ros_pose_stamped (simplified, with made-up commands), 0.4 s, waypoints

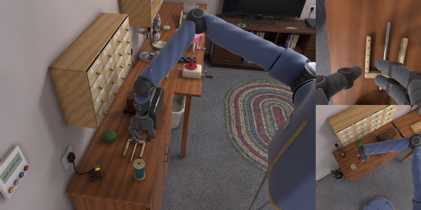R 788 -87 85, 5 -6 -100, 99 15 4, 23, tips 0 -23 176, 15 23 178, -15 23 178. Camera 424 762 1074, 24 -73 -63, -95 -32 0
pose: {position: {x: 0.7883, y: -0.0869, z: 0.0847}, orientation: {x: 0.652, y: 0.757, z: -0.007, w: 0.038}}
gripper: {position: 0.0234}
thumb: {thumb_x: 0.0000, thumb_y: -0.0234, thumb_z: 0.1762}
index: {index_x: 0.0152, index_y: 0.0225, index_z: 0.1782}
middle: {middle_x: -0.0152, middle_y: 0.0225, middle_z: 0.1782}

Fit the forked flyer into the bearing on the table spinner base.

pose: {position: {x: 0.7900, y: -0.0932, z: 0.0229}, orientation: {x: 0.646, y: 0.763, z: -0.006, w: 0.037}}
gripper: {position: 0.0240}
thumb: {thumb_x: 0.0000, thumb_y: -0.0237, thumb_z: 0.1763}
index: {index_x: 0.0152, index_y: 0.0229, index_z: 0.1783}
middle: {middle_x: -0.0152, middle_y: 0.0229, middle_z: 0.1783}
